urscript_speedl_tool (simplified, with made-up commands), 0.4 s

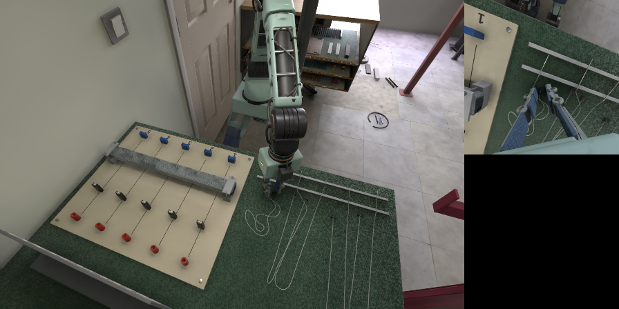R 112 622 355, 0 100 0, 96 0 27, 23. Base. Camera 644, -2 78 62, 100 2 0

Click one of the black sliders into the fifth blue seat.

speedl(in_tool([0.000, 0.000, 0.000, 0.00, 0.00, 0.00]), a=5)
rq_move(255)
set_base([0.000, 0.000, 0.000])
